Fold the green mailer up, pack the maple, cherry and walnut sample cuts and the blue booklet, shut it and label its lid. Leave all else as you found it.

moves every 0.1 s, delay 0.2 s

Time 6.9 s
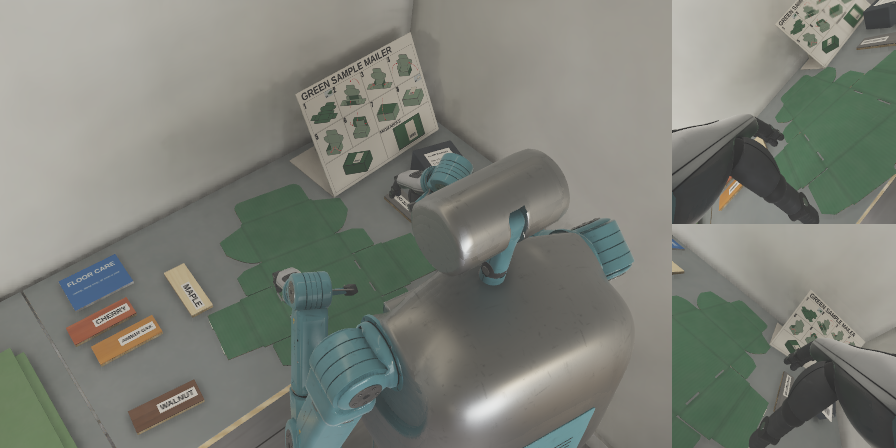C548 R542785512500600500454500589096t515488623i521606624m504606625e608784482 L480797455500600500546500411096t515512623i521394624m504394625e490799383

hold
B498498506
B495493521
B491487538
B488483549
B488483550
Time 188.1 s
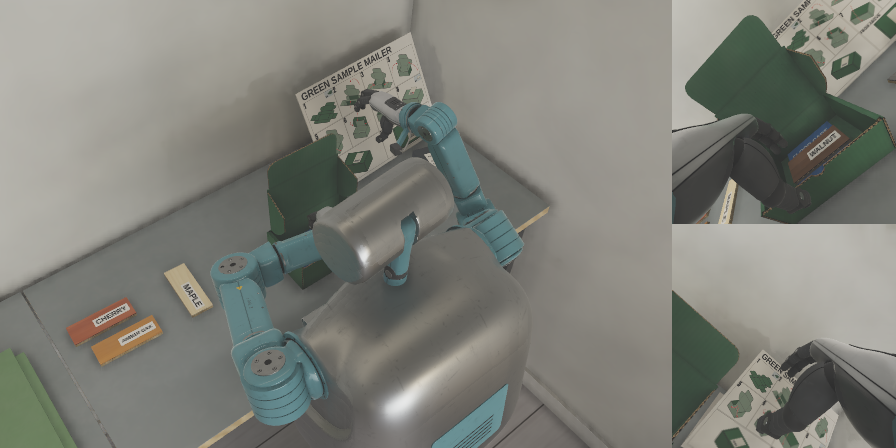C548 R521761560470587539447450569071t515504624i521590625m504590626e584793509 L497809509491599513561516423068t515495625i521412625m504412626e453768448

L459500468t500499500i500501500m500501499e458501473
L456500473t500494500i500504500m500502499e458498470
L453501480498500499500t500499500i500501500m500501500e458495466
L450501486e459491463
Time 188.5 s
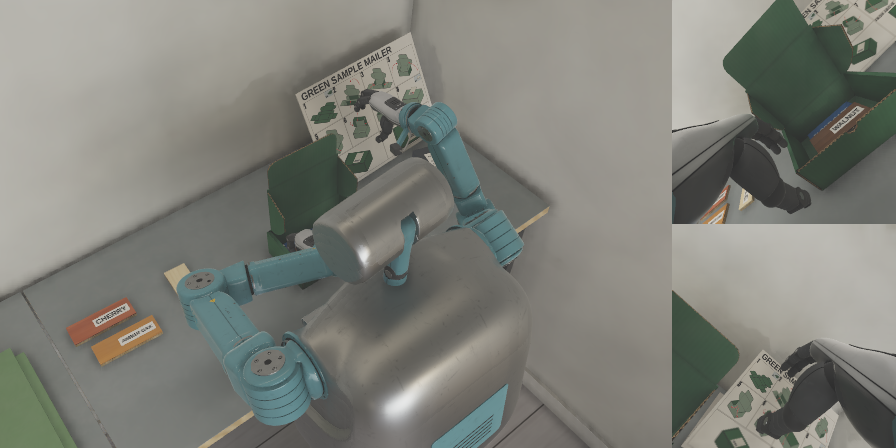C548 R521761560469587539447450569071t515504624i521590625m504590626e584793509 L484809493488598515561519423067t515495625i521412625m504413626e436769439

L448501490498500498500e462489461
L448501492497500498500e466489459
L447501494497501499500e471488458
L447500494498501499500e475487458
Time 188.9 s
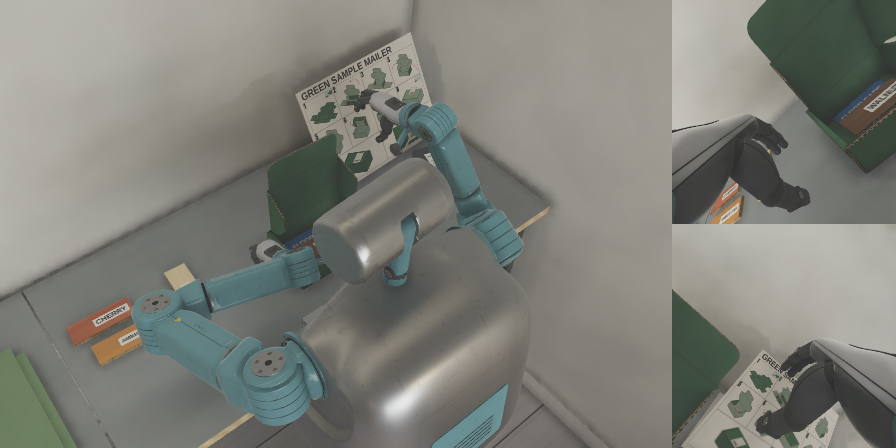C548 R521762560470587539447450569071t515504624i521590625m504590626e584793509 L463809486490599513561517422065t515493625i521413625m504413625e419766424

L447501493498501499500e479488458
L447501493498501498500e483488460
L447501494e487488463
L447501494499500499500
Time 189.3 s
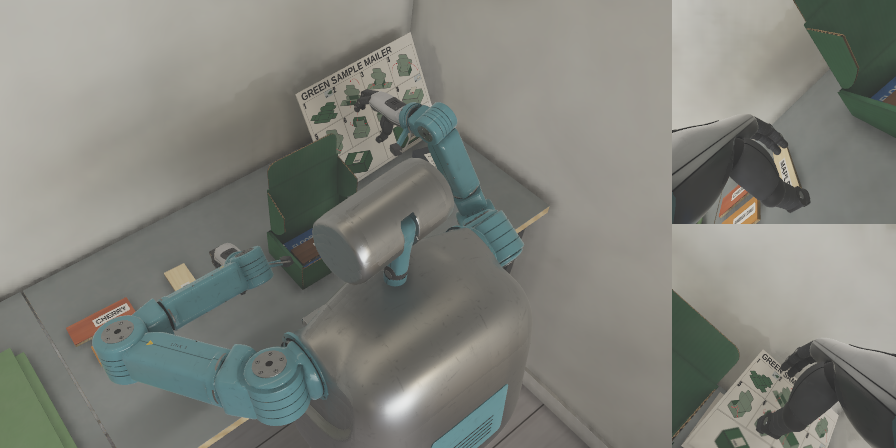C548 R521761560470587539447450569071t515504624i521590625m504590626e584793509 L441810484492599510560513421065t515493625i521413625m504413626e408761406

L448503493498500498500
L448505493498501498500
L448507493498501499500
L448509494498500499500
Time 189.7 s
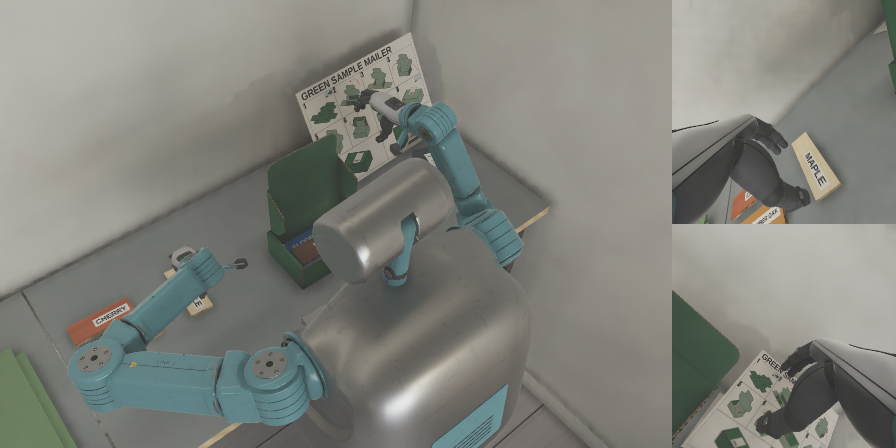C548 R521761560470587539447450569071t515504624i521590625m504590626e584793509 L419810481495600507560509420065t515493625i521413625m504413626e403756392

L448511494498500499500e499496489
L448511493498501499500e499495493
L449510493499501499500e499497497
L449511493499501498500
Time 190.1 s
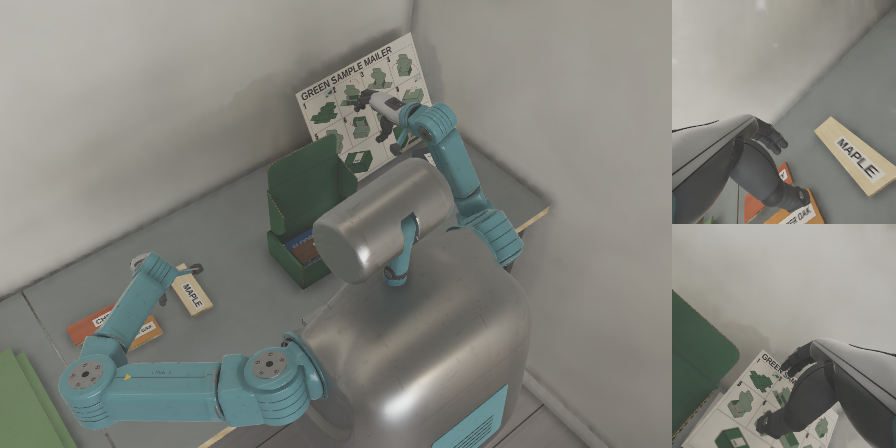C548 R521761560470587539447450569071t515504624i521590625m504590626e584793509 L397814478497600504559505419065t515493625i521413625m504413626e402755385

L448511494498500498500
L448511494498500499500
L461508495
L480504497
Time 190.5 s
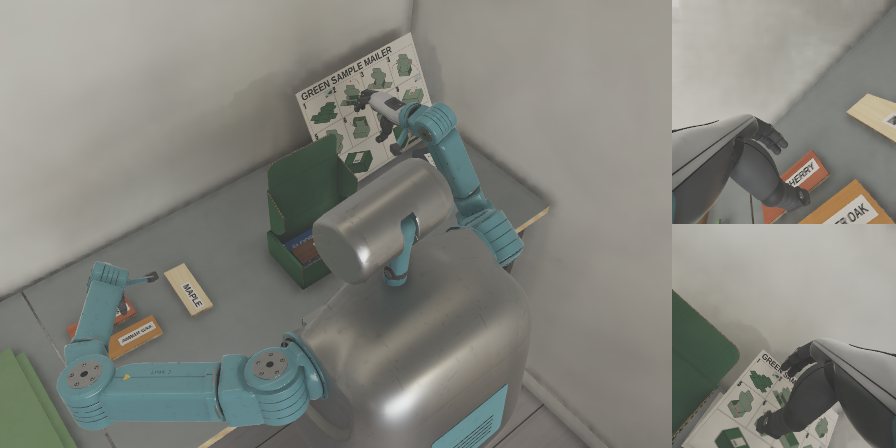C548 R521761560470587539447450569071t515504624i521590625m504590626e584793509 L375819476500600501558501419065t515493625i521413625m504413626e402754385

hold
hold
hold
L500514497
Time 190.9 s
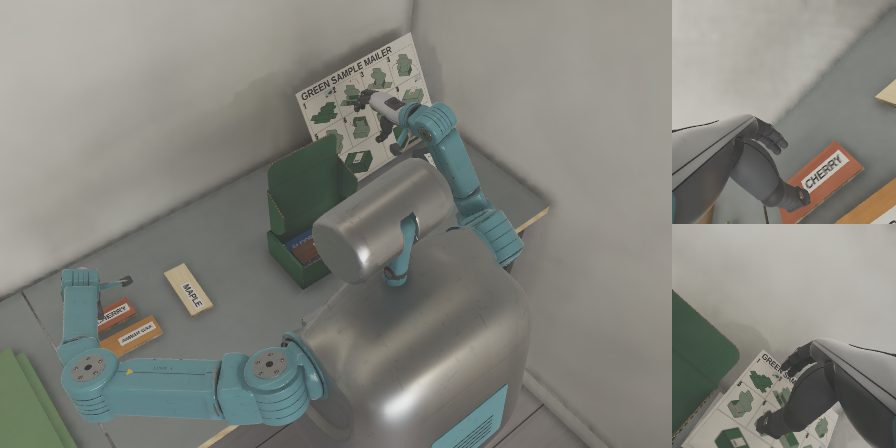C548 R521761560470587539447450569071t515504624i521590625m504590626e584793509 L364821475500600501558500418065t515493625i521413625m504413626e403755388

L500527495
L500530496
L500524498
L500520499
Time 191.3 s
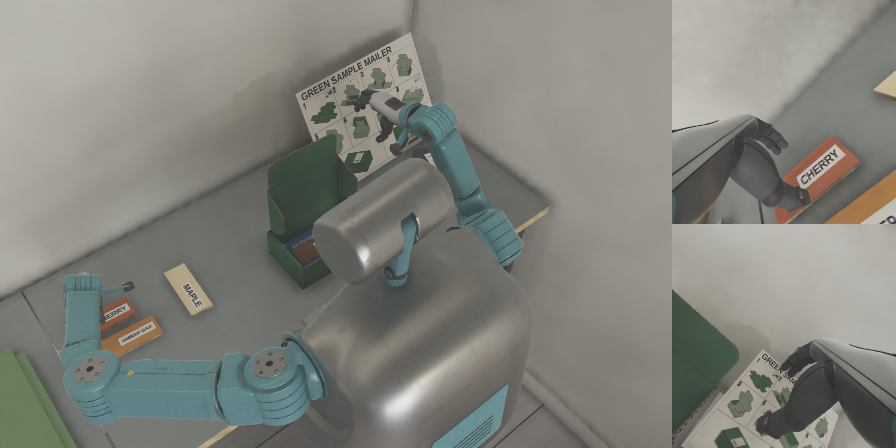C548 R521761560470587539447450569071t515504624i521590625m504590626e584793509 L364826473500600500558500419065t515493625i521413625m504413626e403758388

L500516499e501504507
L500509500e501501504
L500503500
Lm500499500
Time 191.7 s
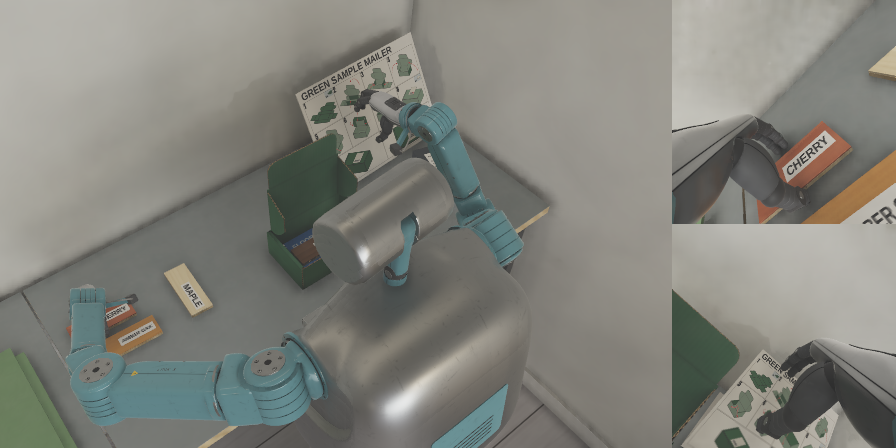C548 R521761560470587539447450569071t515504624i521590625m504590626e584793509 L364835473500600500558500418065t515493625i521413625m504414625e404761390

Lt500498500i500503500m500503500
Lt500492500i500508500m500508500
Lt500488500i500512500m500511500
Li500505500m500505500
Lt500490500i500505500m500505500
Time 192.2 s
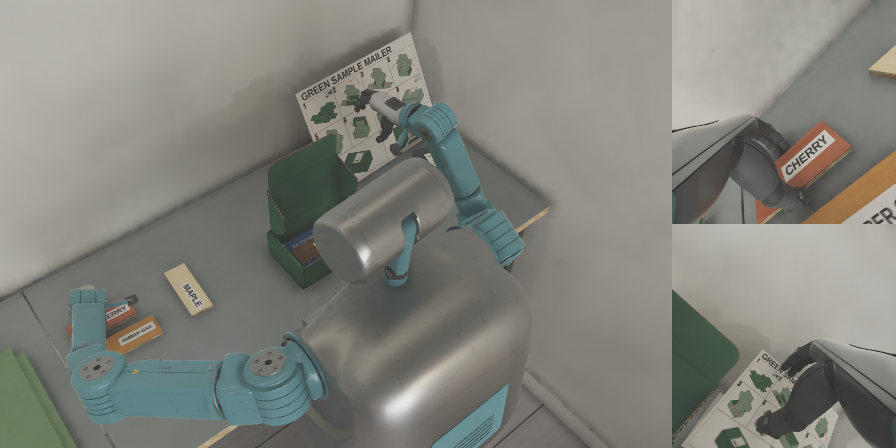C548 R522762560470587539447450569071t515504624i521590625m504590626e584793509 L364835473500600501558501419062t515493624i521417625m504416625e404761391

Lt501493499i500505499m500502499
Lt501484498i500511498m500505499
Lt502476496i500515497m500508498
hold
Lt502474496i499516497m500509498
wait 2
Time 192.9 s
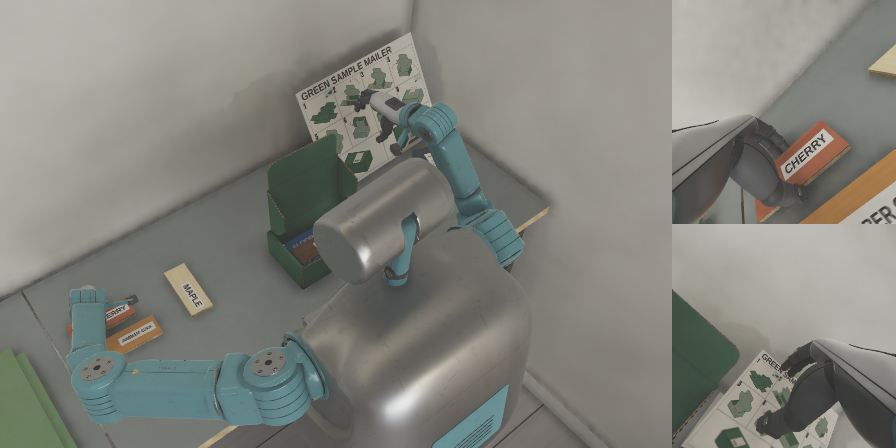C548 R522761560470587539447450569071t515504624i521590625m504590626e584793509 L364835473500600500558500419050t515489624i521424625m504424625e404761391

L500488500
L502474500
L511466501
L524469501
L537478501501499501500
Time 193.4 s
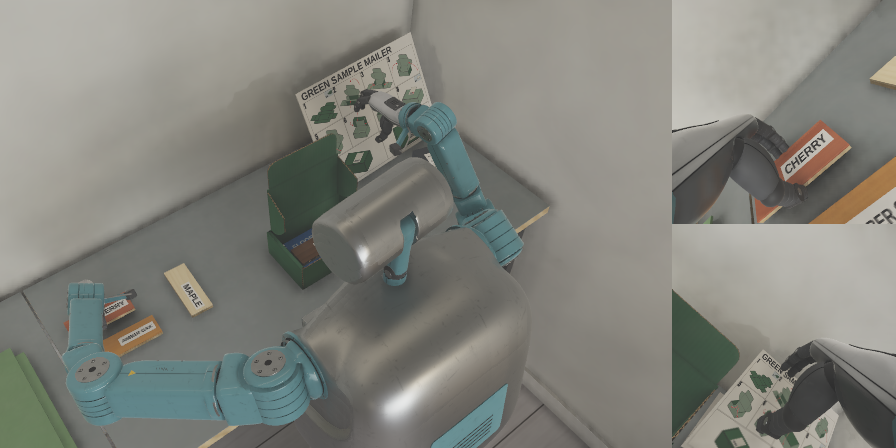C548 R521762560470587539447450569071t515504624i521590625m504590626e584793509 L365829473500600500558500419049t515489624i520424625m504424625e404759389

L546486501502499501500
L552491501502499501500
L552491502502499501500e500499495
L552491502502499501500e500499500
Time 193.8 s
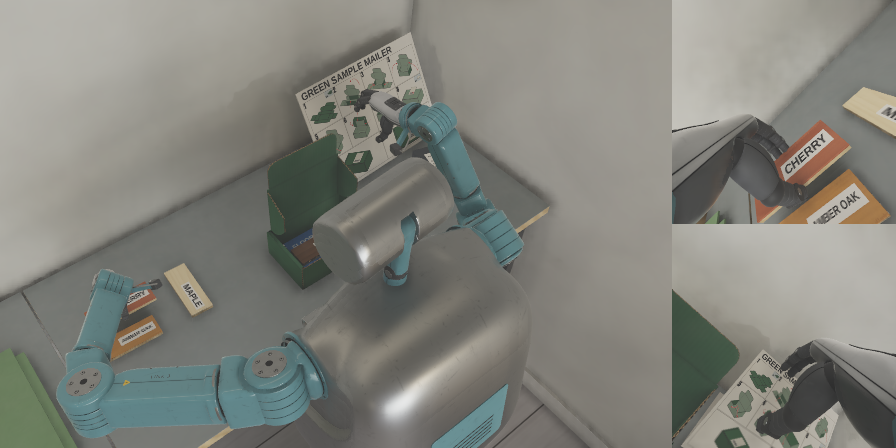C548 R521761560470587539447450569071t515504624i521590625m504590626e584793509 L381820473498600502559503419049t515489624i520424625m504424625e403755382

L552491502501499501500e500501504
L552491502501499501500e500504508
L552490502502499501500e501505513
L552491502e502506517
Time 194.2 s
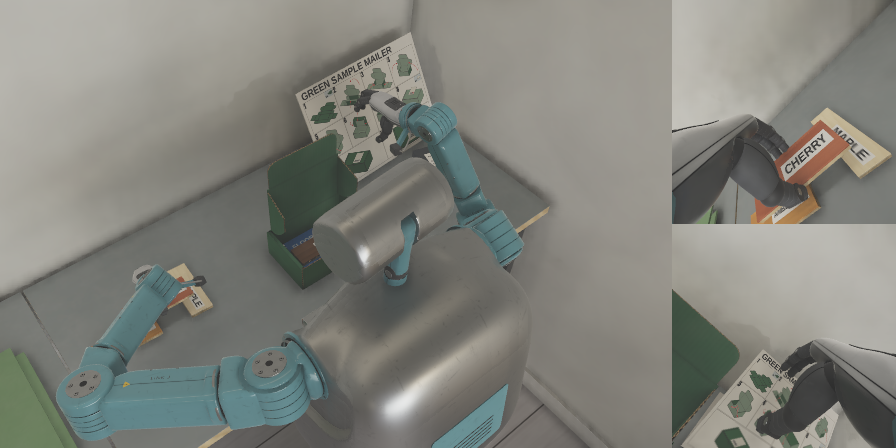C548 R521762560470587539447450569071t515504624i521590625m504590626e584793509 L403816474496600505560507420049t515489624i520424625m504424625e403756381

L552492502501499501500e503507523
L552493505502499501500e505508530
L552494507502499501500
L551495510501500501500
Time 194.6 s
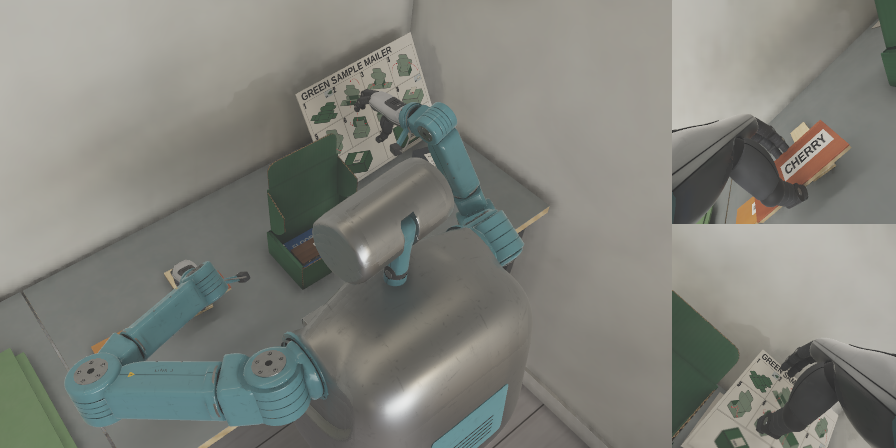C548 R521761560470587539447450569071t515504624i521590625m504590626e584793509 L425813474494599508561510422049t515489624i520424625m504424625e403758388

L551496513501500501500
L550497515502500502500e520512549
L550498515502500502500t501474495e525510549
L550498515502500502500e529510548
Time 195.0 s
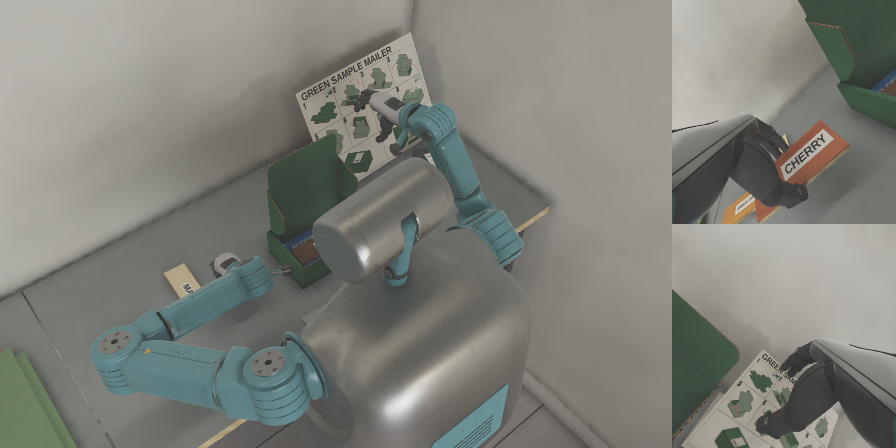C548 R521762560470587539447450569071t515504624i521590625m504590626e584793509 L447810479492599511562513422049t515489624i520424625m504424625e408763405

L551498515502500501500e534511545
L550498516501500501500e537510542
L548497519501500501500e540507539
L546499523501500501500e541505536
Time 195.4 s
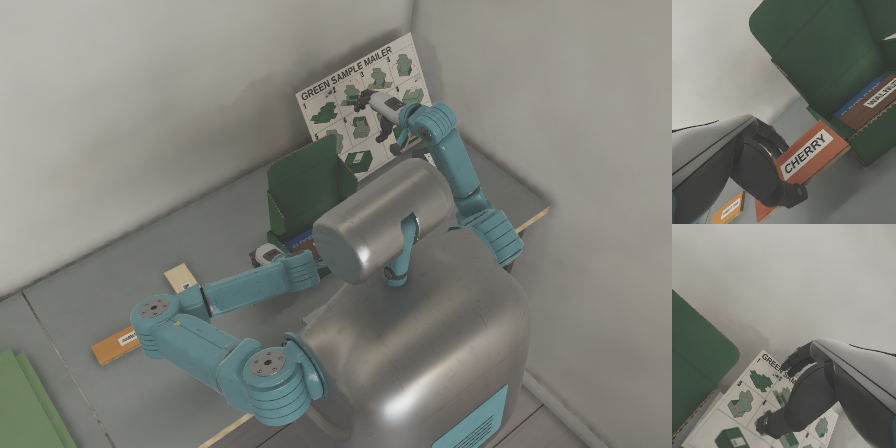C548 R521761560470587539447450569071t515504624i521590625m504590626e584793509 L468810485490599514561517423049t515488624i520424625m504424625e421768425

L544500527e542502532
L541501531e542500527
L538500534e541498523
L531501539499501498500e537496520
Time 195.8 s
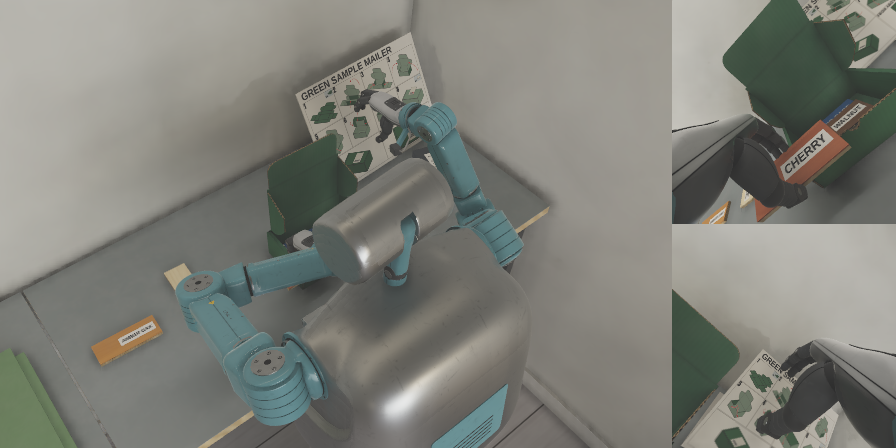C548 R521761560470587539447450569071t515504624i521590625m504590626e584793509 L487809495488598514561518423049t515488624i520424625m504424625e438770440

L522502544497501496500e533493517
L508504548495500495500
L496507546493500493500
L486515539493501493500
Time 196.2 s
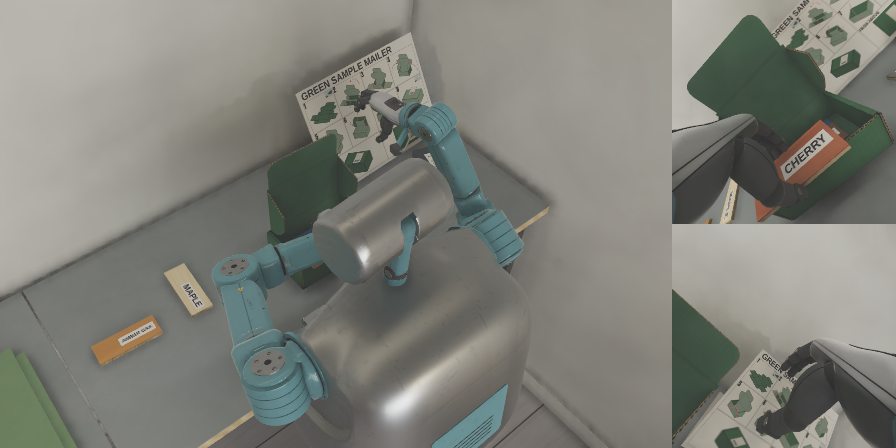C548 R521762560470587539447450569071t515504624i521590625m504590626e584793509 L499810512491599510562513422049t515488624i520424625m504424625e455768449

L482524530495501494500
L486532518497500496500
L493535508
L497531503
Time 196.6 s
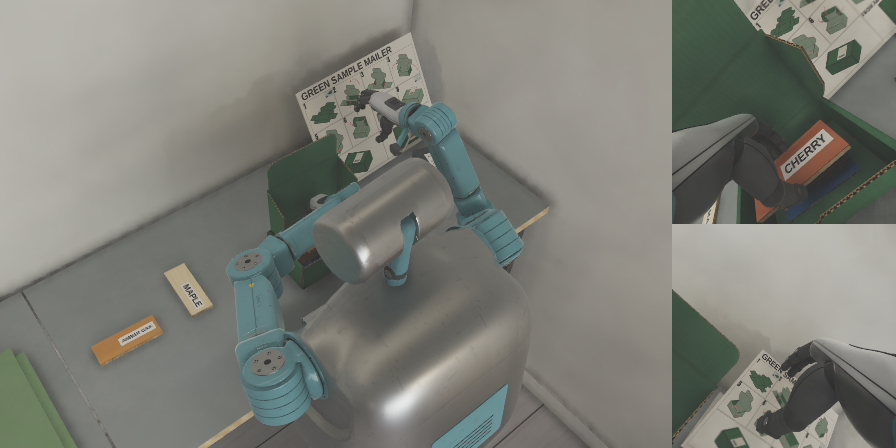C548 R521762560470587539447450569071t515504624i521590625m504590626e584793509 L495820527500600499562500422049t515488624i520424625m504424625e463768451

L498524501
L499513500e501503499
Lt500475496i500516497m501509498
hold
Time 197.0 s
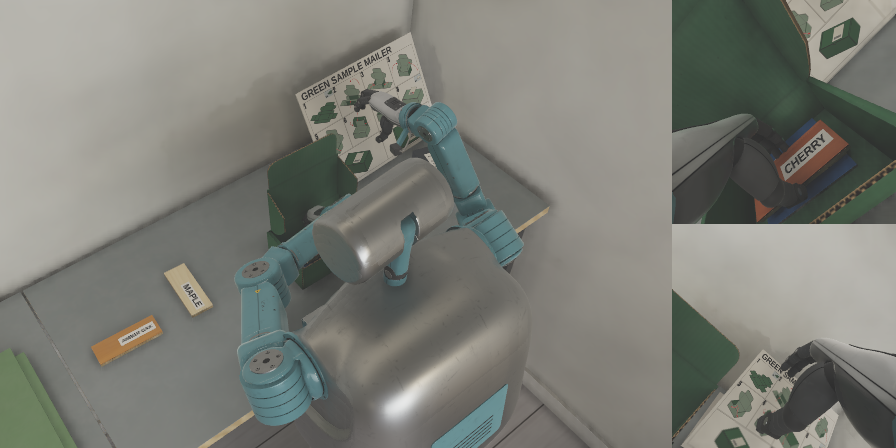C548 R521761560470587539447450569071t515504624i521590625m504590626e584793509 L494830528500600500562500422049t515488624i520424625m504424625e466772450

hold
hold
Lt501481497i500512498m500507498
Lt501493500i500504500m500502500
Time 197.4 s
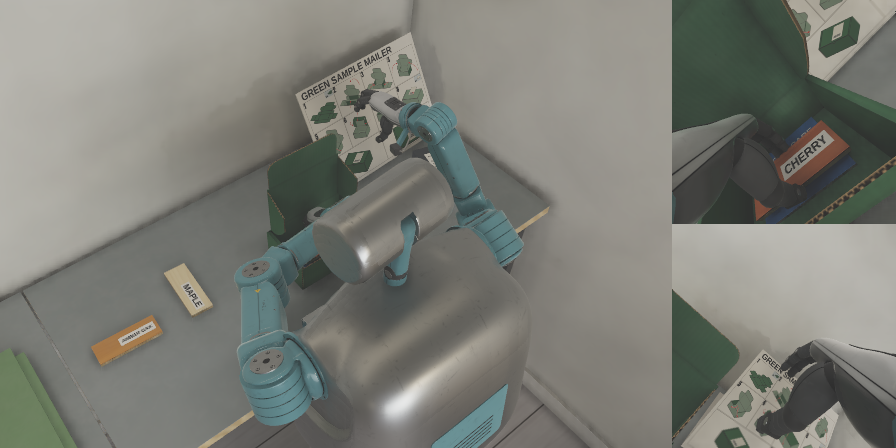C548 R521761560470587539447450569071t515504624i521590625m504590626e584793509 L494830528500600500562500422049t513488624i521424625m504424625e465772450

Lt500501500i500499500m500499500
Lt500501500i500499500m500499500
Lt500501500i500498500m500498500
Lt500501500i500498500m500497500
Lt500504500i500493500m500493500
Lt501506500i500491500m500489500
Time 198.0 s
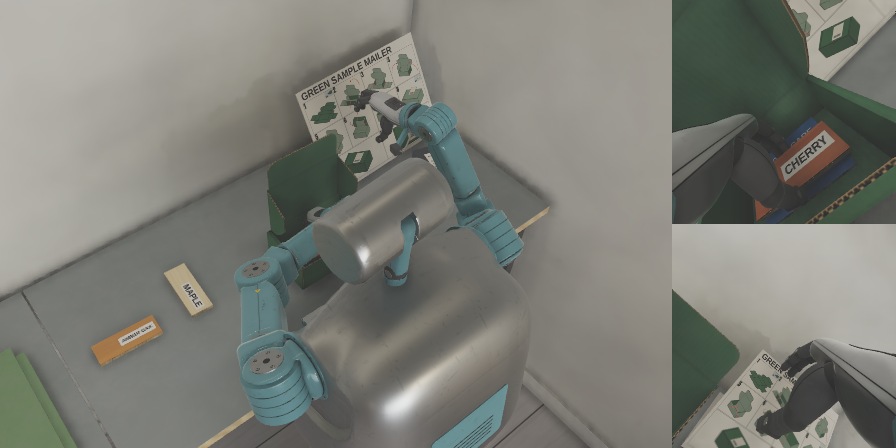C548 R521762560470587539447450569071t515504624i521590625m504590626e584793509 L494830528500600500562500422054t513491624i521422625m504422625e465772450

Lt501503500m500490500
Lt501500500i500496500m500496500
Lt501499500
Lt501499500m500502500
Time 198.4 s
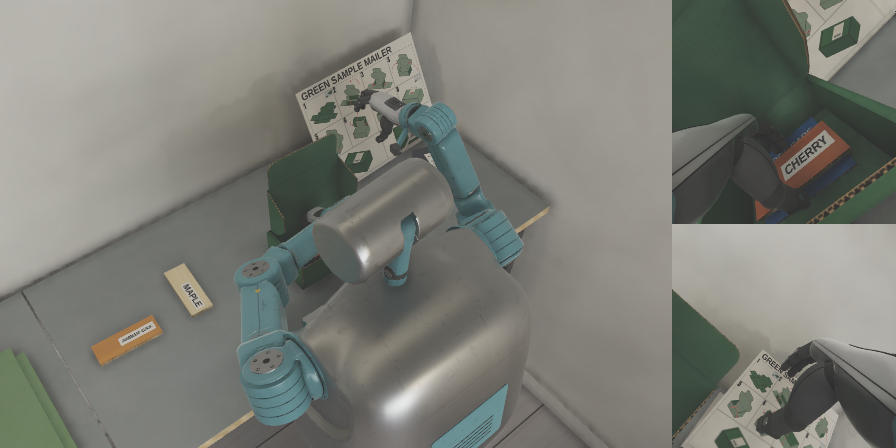C548 R521762560470587539447450569071t515504624i521590625m504590626e584793509 L494830528500600500562500422069t514496624i521413625m504411625e465772450

hold
Lm500501500
L500498500
L500487500
L500474499
L503463495501500501500
L507460489502500502500
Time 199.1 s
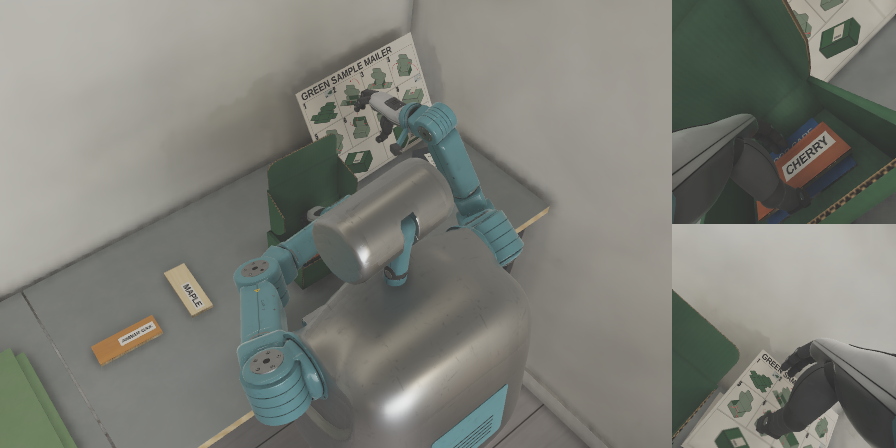C548 R521762560470587539447450569071t515504624i521590625m504590626e584793509 L494828528500600500562500422067t515495624i521413625m504412625e465771450

L512468477505500504500e487491500
L515479464507500506500e486498497
L508489454507500507500e481505493
L497495451506500506500e476508489
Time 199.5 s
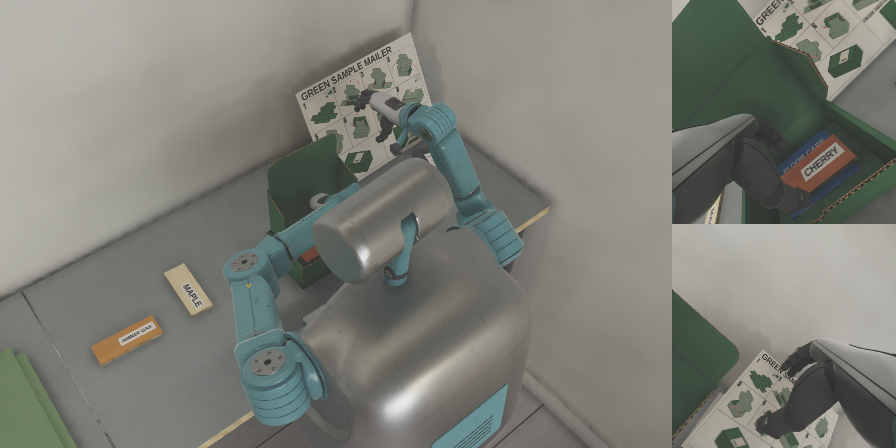C548 R521761560470587539447450569071t515504624i521590625m504590626e584793509 L497813523497600504562505422067t515495624i521412625m504412625e460767451

L483499454504500504500e470508485
L473500458502500503500e465506481
L466501463e461503478
L462500468499502501500t500498500e459500474
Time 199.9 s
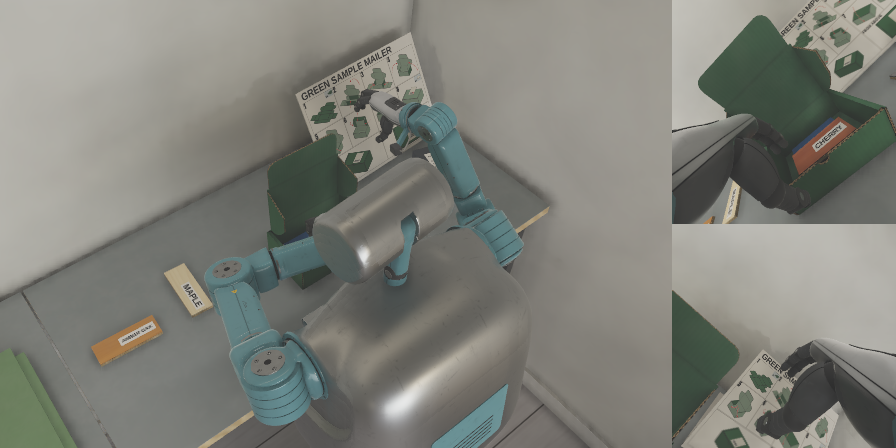C548 R521761560470587539447450569071t515504624i521590625m504590626e584793509 L494809502489598515561519423067t515495624i521412625m504412625e445770444

L463500476498505500500t500499500i500501500m500501500e458496472
L466501483498509500500e460492470
L470501491497514500500e463488470
L472500497497517501500e465485468
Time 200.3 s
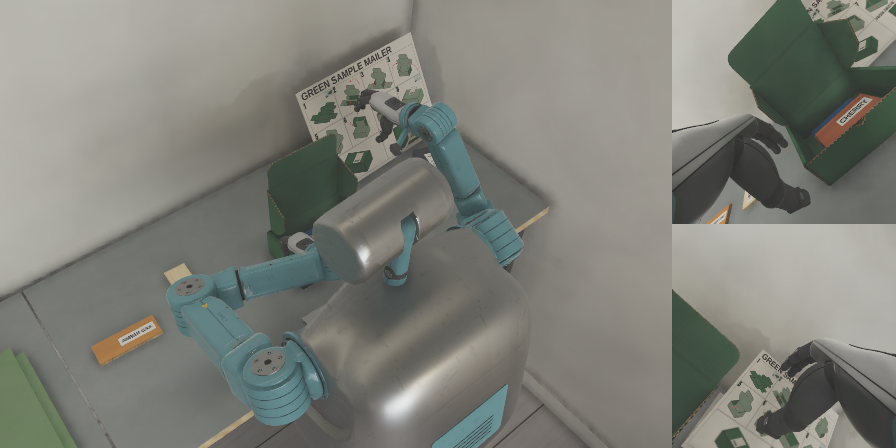C548 R521762560470587539447450569071t515504624i521590625m504590626e584793509 L480809491489598516558519421066t515494624i521413625m504412625e432769436

L473500500497518501500e468485467
L474499500498519500500e471483466
L474499501498519500500
L473500501497519500500
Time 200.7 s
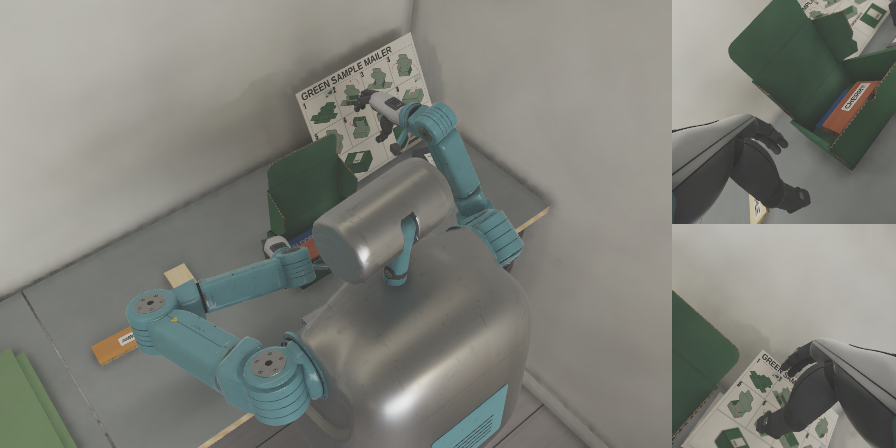C548 R521761560470587539447450569071t515504624i521590625m504590626e584793509 L468809489491599514538516409066t515494624i521413625m504413625e418763423

L473500501497519500500
L474500501497519500500
L474501501498519500500
L474502501498519500500
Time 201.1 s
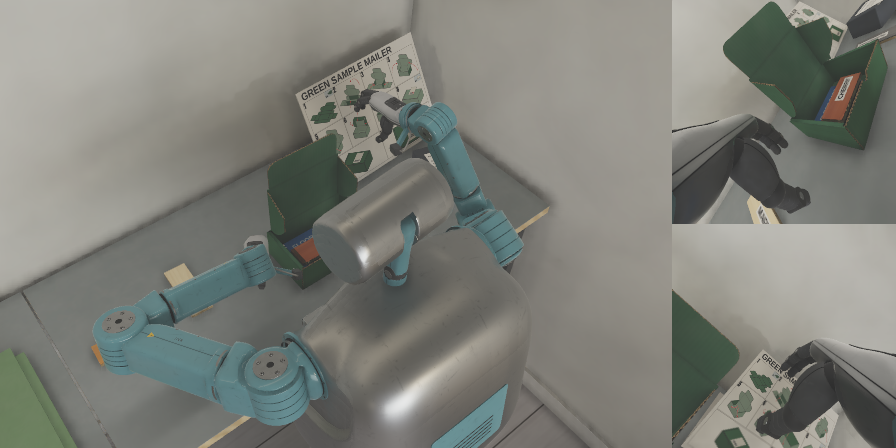C548 R521761560470587539447450569071t515504624i521590625m504590626e584793509 L457809489495599512511513401066t515494624i521413625m504413625e408757409

L474503501497520500500
L474505502497520500500e496481492
L474507502498519500500
L474509501498519500500
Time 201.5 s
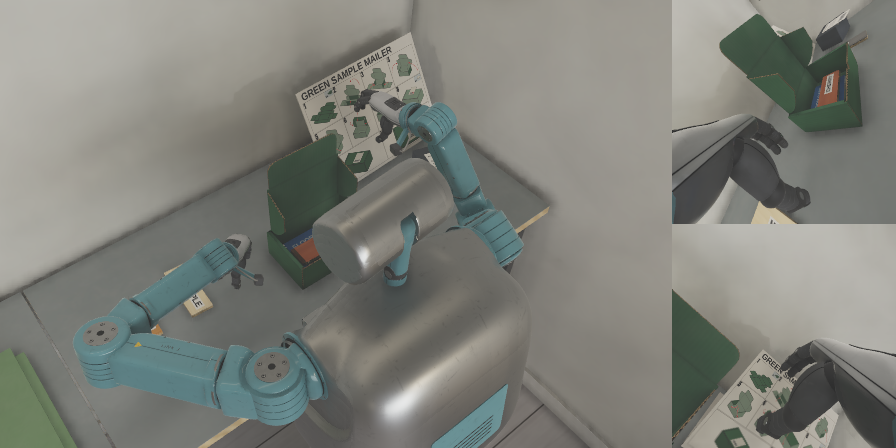C548 R521761560470587539447450569071t515504624i521590625m504590626e584793509 L447810489497600509483509402066t515494624i521413625m504413625e404750401

L474510501498519500500
L474510502498519501500
L475510501497520501500
L475510501497520500500
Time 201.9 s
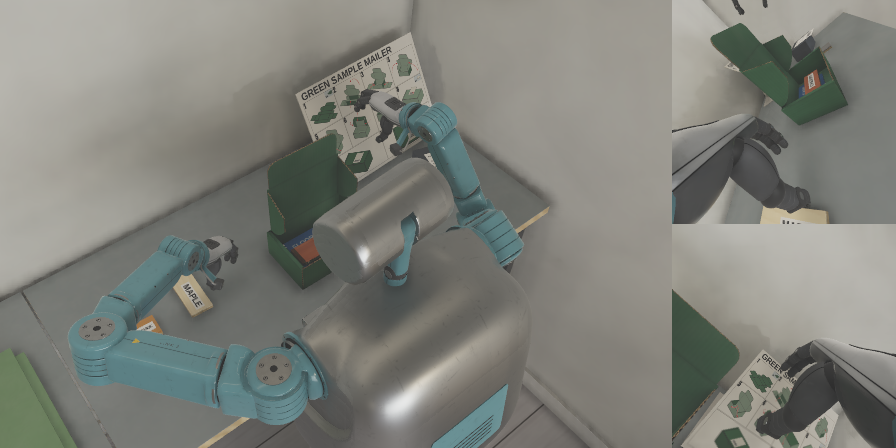C548 R521761560470587539447450569071t515504624i521590625m504590626e584793509 L435813490500600507457506410066t515494624i521413625m504413625e404746400

L475510501497520500500
L475510501498520501500
L475510502498520501500
L477509501498518501500
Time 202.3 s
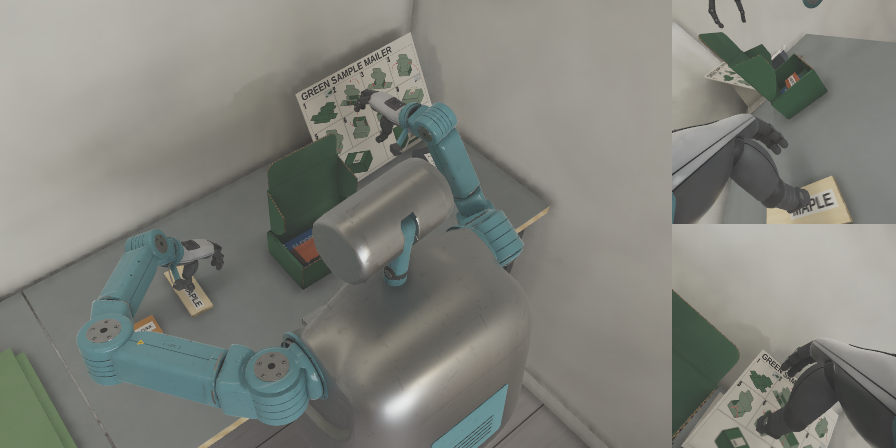C548 R521761560470587539447450569071t515504624i521590625m504590626e584793509 L423818491501600502431502428066t515494624i521413625m504413625e407755406

L486506501498511500500
L494502500
L498500500500501501500
hold
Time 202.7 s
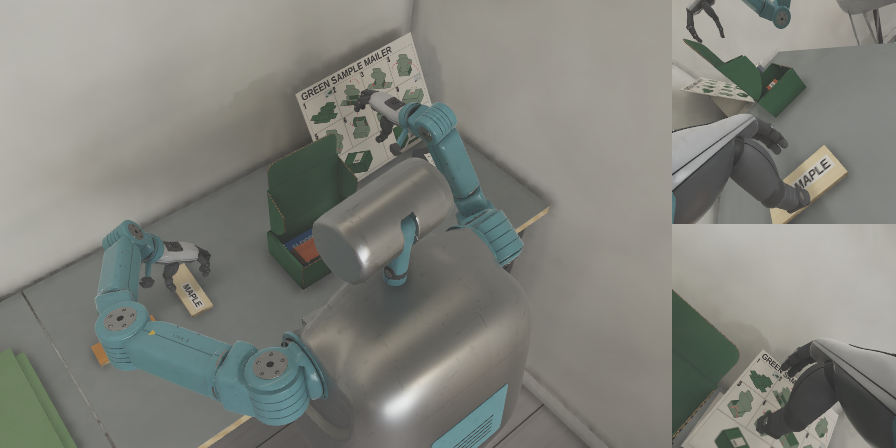C548 R521762560470587539447450569071t515504624i521590625m504590626e584793509 L416821491501600500418501443066t515494624i521413625m504413625e410757414

hold
L502514498
L504526496
L505530496
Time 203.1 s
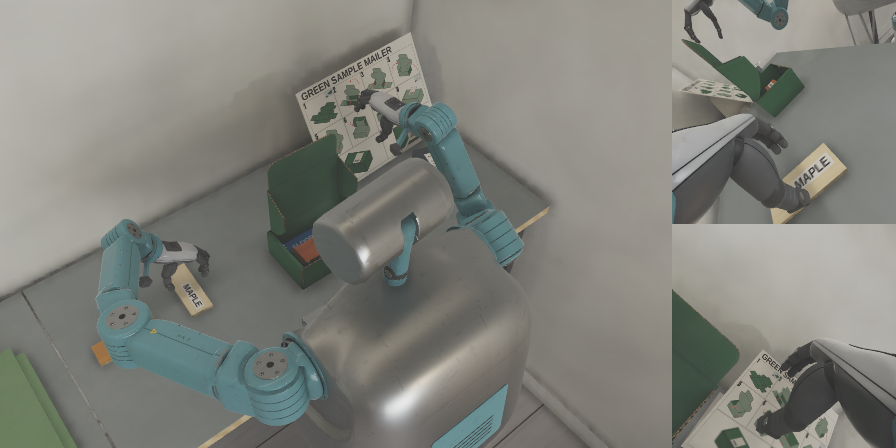C548 R521761560470587539447450569071t515504624i521590625m504590626e584793509 L415821491500600500417500444066t515494624i521413625m504413625e411757414

L503525498e504509502
L501520499
L500515500
L500510500
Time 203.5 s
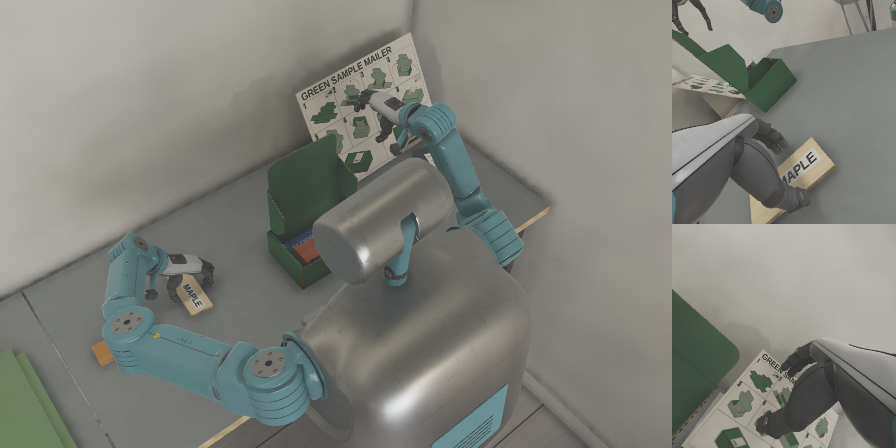C548 R521762560470587539447450569071t515504624i521590625m504590626e584793509 L417832490500600500417500444066t515494624i521413625m504413625e412763414

hold
hold
Lt500496500i500503500m500503500
Lt500491500i500508500m500508500
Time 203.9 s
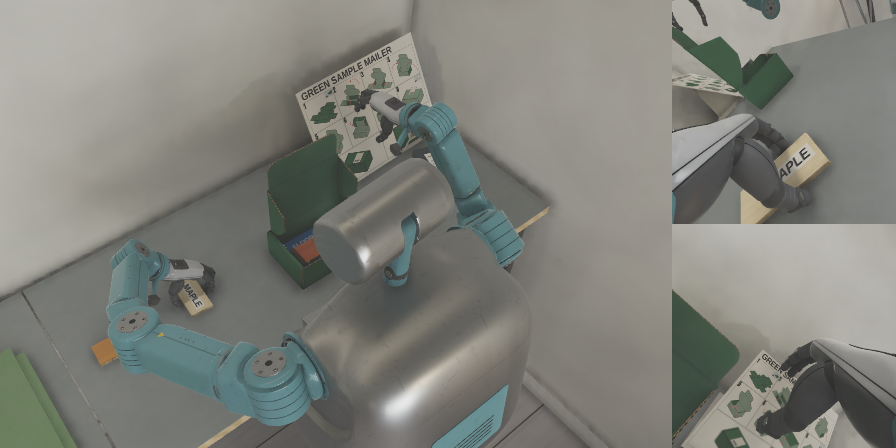C548 R522761560470587539447450569071t515504624i521590625m504590626e584793509 L417835490500600500417501444065t515494624i521413625m504413625e413764415

Lt500487500i500512500m500512500
Lt500494500i500503500m500501500
L500503499t501485498i499508499m500502499
Lt501477496i499513498m500505498
Lt501477496i499515498m500507499
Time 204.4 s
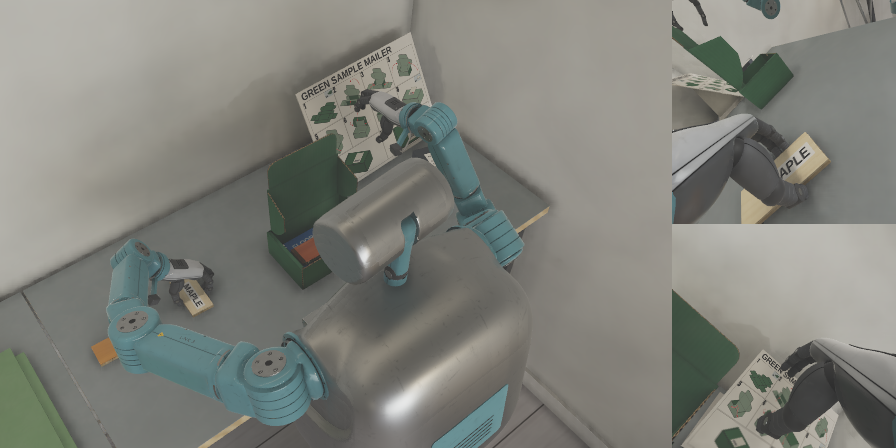C548 R522761560470587539447450569071t515504624i521590625m504590626e584793509 L417835490500600500417500444053t515488624i521420626m505421625e413764415

Lt501476496i500517498m500509499
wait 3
L500497499
L500489499
L501477498500497500500
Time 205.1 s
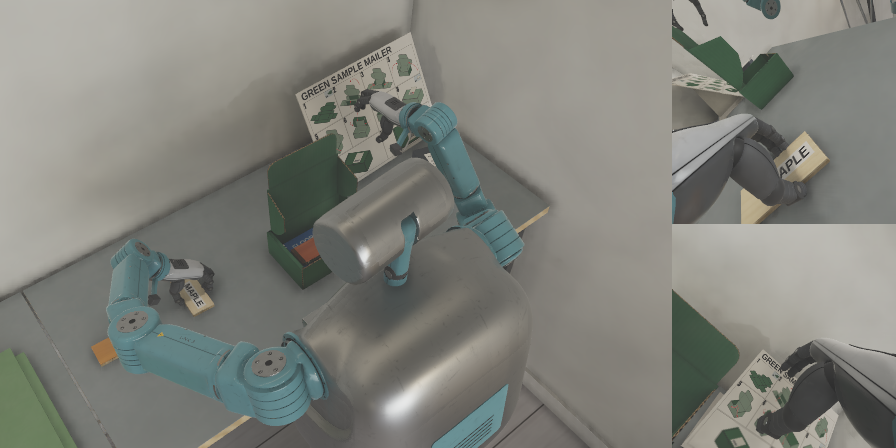C548 R522761560470587539447450569071t515504624i521590625m504590626e584793509 L417835490500600500417501444049t515485624i521421625m504421625e413764415

L502471497501493500500
L504479494501487500500
L507491492501483500500
L508497491502481499500e489489473
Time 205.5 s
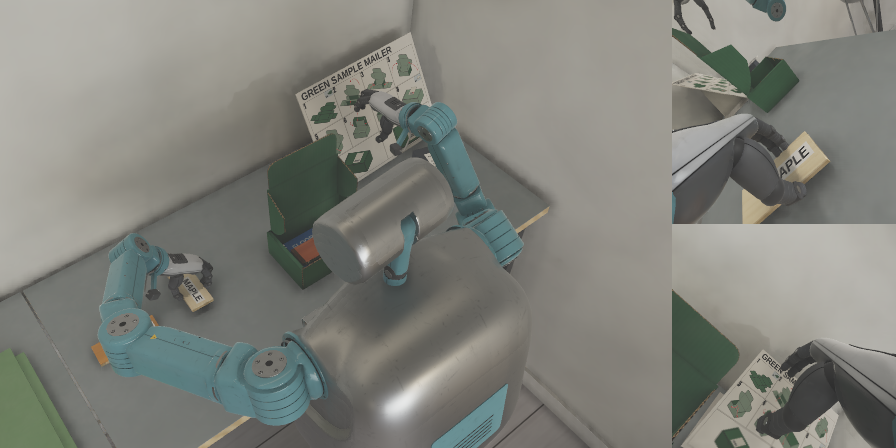C548 R521761560470587539447450569071t515504624i521590625m504590626e584793509 L418826489500600501421500438049t515485624i522421626m504421625e408759408

L508497492503480499500e490488475
L508497491502480500500
L509498491502481500500
L508497492502481499500
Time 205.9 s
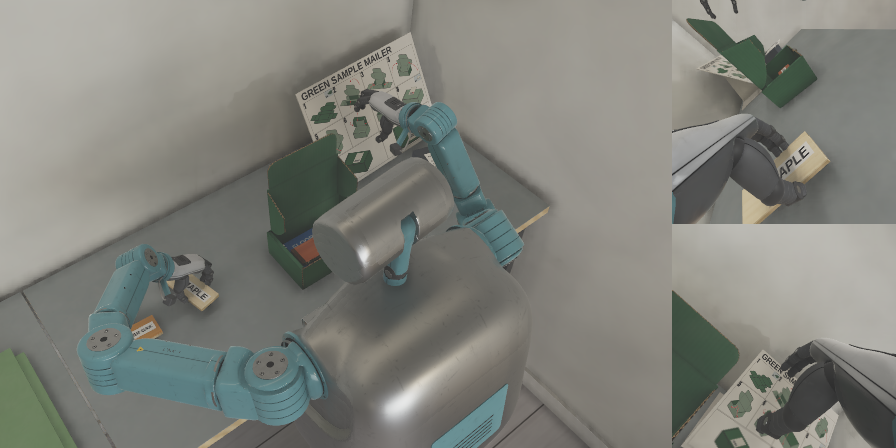C548 R521761560470587539447450569071t515504624i521590625m504590626e584793509 L420825486500600503439502421049t515485624i522421626m505421625e405755400

L509498491502480499500
L509498491502480499500t503476495i499516497
L509498491502480499500
L509498491502480499500
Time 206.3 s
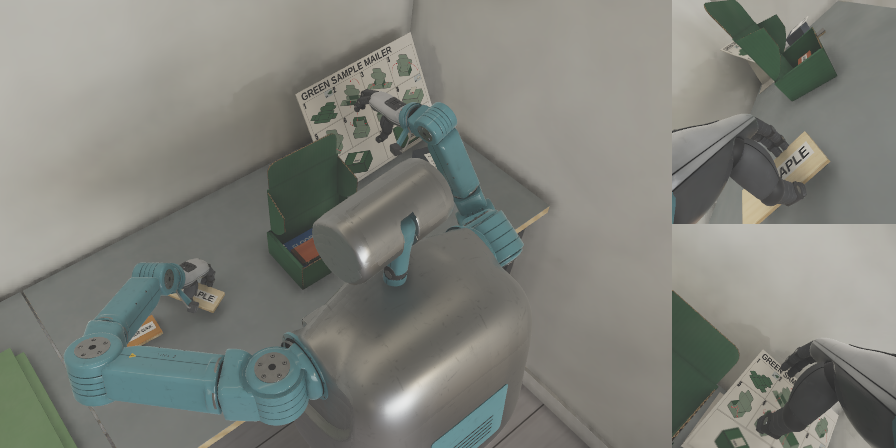C548 R521761560470587539447450569071t515504624i521590625m504590626e584793510 L424824482499600505463505407049t515485624i522421626m505421625e403750393

L509498491502480499500
L507497492502480500500
L507497492502480500500
L508497492502480500500
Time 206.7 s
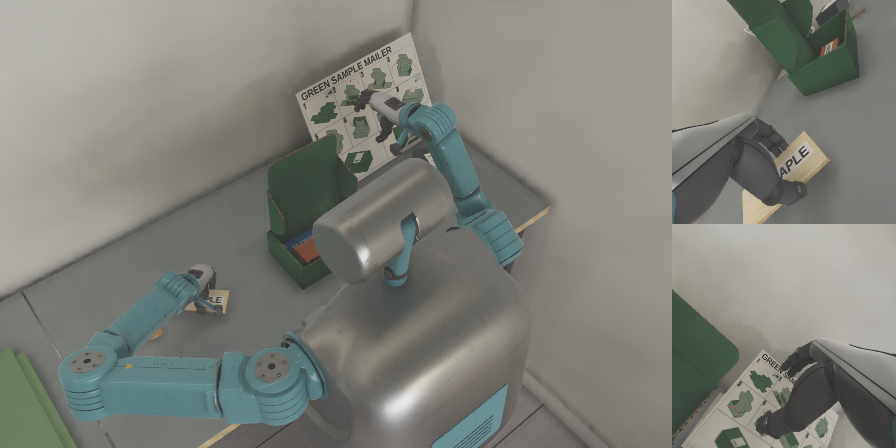C548 R521761560470587539447450569071t515504624i521590625m504590626e584793510 L428823478498600508495508400049t516485624i521421625m504421625e402754385

L508498492502480500500
L508498492502480500500
L509498492502481499500
L509498492502481499500e503509509
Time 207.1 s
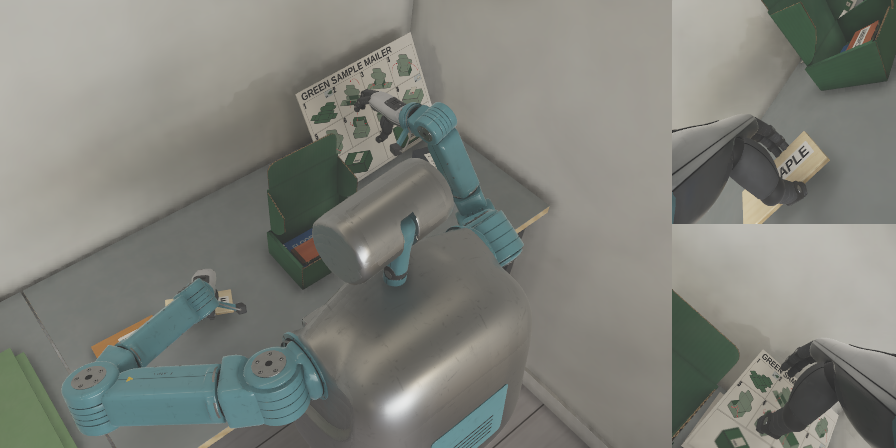C548 R521761560470587539447450569071t515504624i521590625m504590626e584793510 L431822475496599510520510403049t516485624i521421625m504421625e403759384

L509498492501480500500
L509497492501480500500
L508498492501482500500
L505499495501489500500
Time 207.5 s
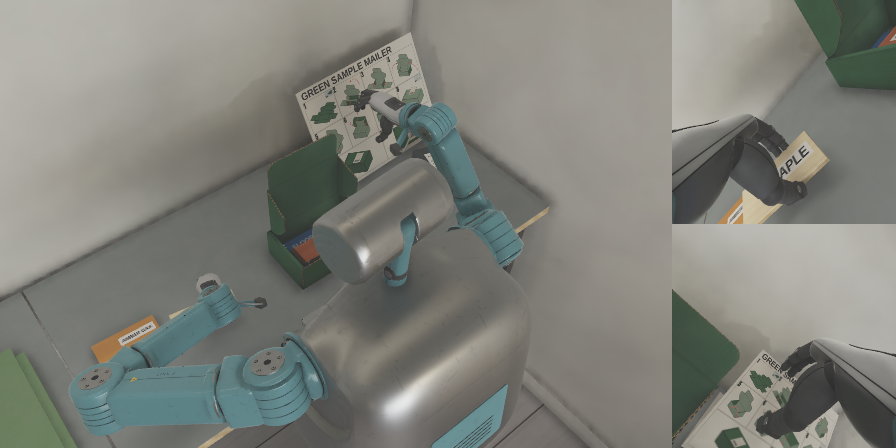C548 R521761560470587539447450569071t515504624i521590625m504590626e584793510 L434821472494599511547513413049t516485624i521421625m504421625e404763387

L502500498
Lt501476495
L500500500500500501500
hold
